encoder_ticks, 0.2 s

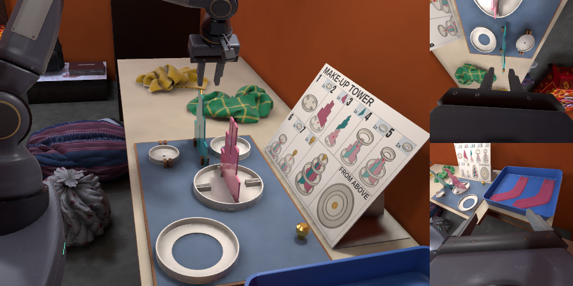R joints 49 -5 -7 115 50 71 66, 354 -364 275, 66 54 -52, 58 -81 -11, 110. L joints 21 24 23 81 -51 83 105, 488 400 248, -3 36 -93, -100 -9 0, 32. Torso joints 499. Camera 348 -528 600, 15 86 -49, 99 -15 5
2607,1987,1971,3361,2618,2856,2799,110,2289,2326,2305,2969,1470,2989,3247,32,499

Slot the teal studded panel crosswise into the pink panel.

2607,1988,1972,3361,2619,2855,2799,110,2313,2320,2296,2980,1472,2965,3227,32,499
